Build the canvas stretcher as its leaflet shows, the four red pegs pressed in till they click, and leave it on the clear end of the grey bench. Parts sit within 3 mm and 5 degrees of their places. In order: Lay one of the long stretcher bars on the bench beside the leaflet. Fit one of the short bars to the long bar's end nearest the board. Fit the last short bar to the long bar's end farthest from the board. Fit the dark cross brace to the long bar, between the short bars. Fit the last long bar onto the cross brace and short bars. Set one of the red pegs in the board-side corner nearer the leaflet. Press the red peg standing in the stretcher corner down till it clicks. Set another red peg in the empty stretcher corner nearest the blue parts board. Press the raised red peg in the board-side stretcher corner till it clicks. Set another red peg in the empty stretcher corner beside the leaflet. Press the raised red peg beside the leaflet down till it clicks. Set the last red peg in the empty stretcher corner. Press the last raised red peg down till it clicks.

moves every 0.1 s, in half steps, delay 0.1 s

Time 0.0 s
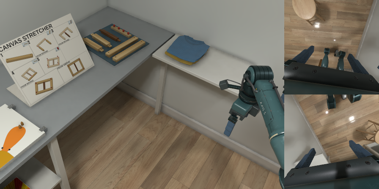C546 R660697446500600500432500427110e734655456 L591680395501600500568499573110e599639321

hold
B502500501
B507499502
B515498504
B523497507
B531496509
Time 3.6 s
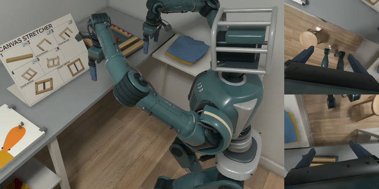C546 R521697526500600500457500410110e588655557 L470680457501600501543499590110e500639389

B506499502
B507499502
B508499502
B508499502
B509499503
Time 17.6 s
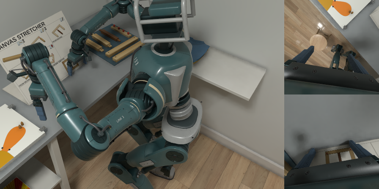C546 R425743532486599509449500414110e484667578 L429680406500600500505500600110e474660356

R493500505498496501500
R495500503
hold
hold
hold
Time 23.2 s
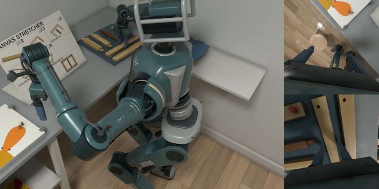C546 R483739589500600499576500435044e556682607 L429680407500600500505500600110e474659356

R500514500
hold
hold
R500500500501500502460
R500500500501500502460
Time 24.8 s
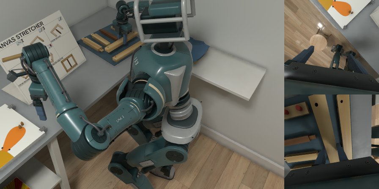C546 R482733587499600499578500437032e554679607 L429680407500600500505500600110e474659356

R475486427500426500500
R476494431498418501500
R477498436498416501500
R474500440500416500500
R472498439500414500500e439470490
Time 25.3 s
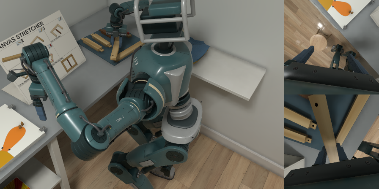C546 R475728567500600500600500501032e539672606 L429680407500600500505500600110e474659356

R468498442500414500500e435470485
R465498444500416500500e434476483
R462500446499416498500e433484481
R460500450497414500500e436488479
R456500452498414501500e435490475
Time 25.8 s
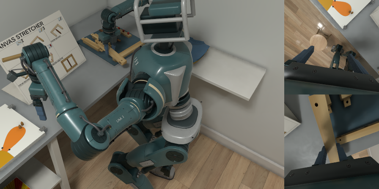C546 R467728551501600500571499571032e522665602 L429680407500600500505500600110e474659356

R450500454498414501500e433494471
R447500459500416500500e434498469
R446500465500414500500e441498468
R442500470500414500500
R440500474498414501500
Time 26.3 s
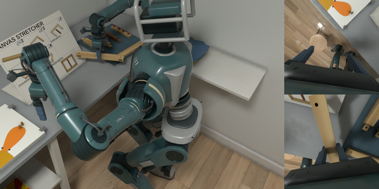C546 R454728540501600500500500600032e505664594 L429680407500600500505500600110e474659356

R438504475500414500500
R437510476501416502500
R433526474501422502500
R434542476498432501500
R453556482500456500500
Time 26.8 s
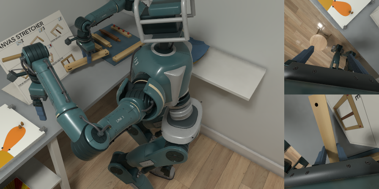C546 R438730532501600501432500573032e490668585 L429680407500600500505500600110e474659356

R476560490500478500500
R493548497
R498532501498498501500e496508498
R498518501e501502502
R500512500
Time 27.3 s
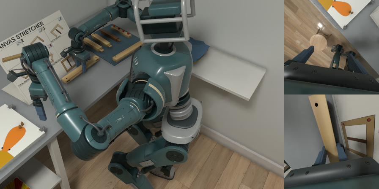C546 R431742529501600500418501557032e485674580 L429680407500600500505500600110e474659356

R500508500
hold
hold
R501502502503500500500
hold
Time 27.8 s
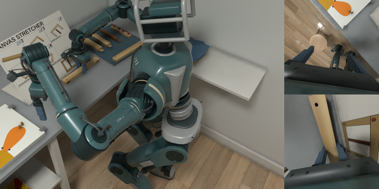C546 R431745530500600500418500557032e484675581 L429680407500600500505500600110e474659356

R501502502502500499500
R500502500500500497510
R500502500502500499509
hold
hold
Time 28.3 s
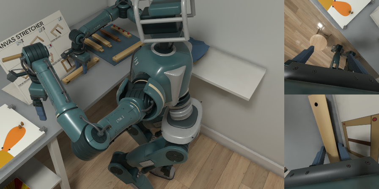C546 R431745530500600500418500557041e484675581 L429680407500600500505500600110e474659356

R500496500
R500486500
R501470502
R505444507500502500500
R512424514500506500500
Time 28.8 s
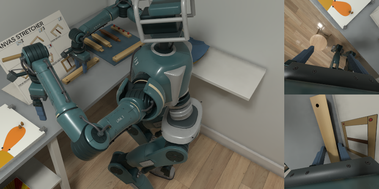C546 R431742530500600501418500557041e485674581 L429680407500600500505500600110e474659356

R531430537500522500500
R551446565500540500503
R562472591499560498500
R564488604499576498500e594494563
R550500616500586500500e593500555
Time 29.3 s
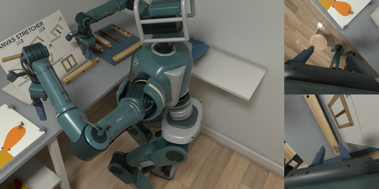C546 R439727540500600501431499572044e498667591 L429680407500600500505500600110e474659356

R531500623500588500500
R511500627500586500500
R496500630502586499500
R486502630502588499500
R478504628502586499500
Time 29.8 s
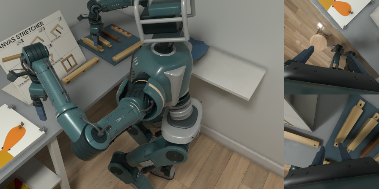C546 R446727575500600499509501600044e517669602 L429680407500600500505500600110e474659356

R476506625503576500500e494504499
R477510617503564500500e487500495
R481518597503542500500
R485528572501522502500
R489530540501508502500
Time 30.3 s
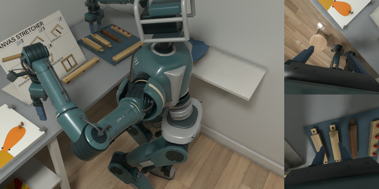C546 R441729606501600499566500575044e515671601 L429680407500600500505500600110e474659356

R494524516
R497514502
hold
hold
hold
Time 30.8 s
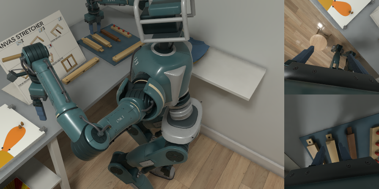C546 R439734611500600500569500572044e513674601 L429680407500600500505500600110e474659356

hold
R499510498
R497522495498500501500
R499534496
R499538498
R500530500
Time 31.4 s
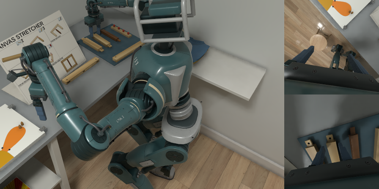C546 R439739610499600499569501572044e513675601 L429680407500600500505500600110e474659356

R500520500
R500510500
R500506500
hold
hold
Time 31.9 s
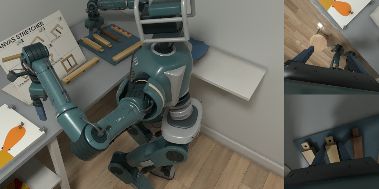C546 R438743610499600499569501572044e513677601 L429680407500600500505500600110e474659356

R500500500500500500460
R500500500500500500460
R500500500500500500460
hold
hold
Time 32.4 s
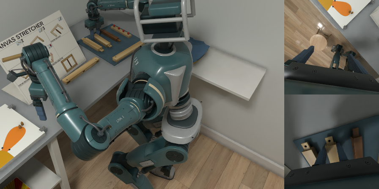C546 R438743610499600499569501572031e513677601 L429680407500600500505500600110e474659356

hold
R500486500
R500470500
R501452494
R504442485
R513444456500498500500
R522456423500496500500
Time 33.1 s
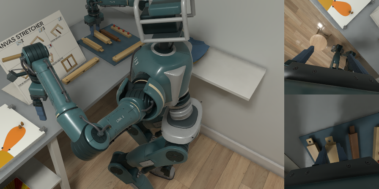C546 R439735609499600499569501572031e514674601 L429680407500600500505500600110e474659356

R528474397499494498500e525478504
R532486382499492498500
R535494377499490498500
R536498374499490498500
R534502375499490498500
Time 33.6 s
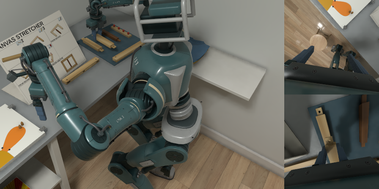C546 R446728586499600500565501576031e520669603 L429680407500600500505500600110e474659356

R534504375499490498500
R533514381499490498500e467486484
R531524388499492498500
R524536412499494498500
R516544440
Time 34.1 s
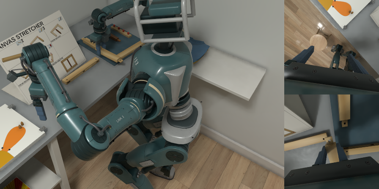C546 R455730555500600500558500581031e514667600 L429680407500600500505500600110e473659356

R508540470
R503528490
R502516499
hold
hold
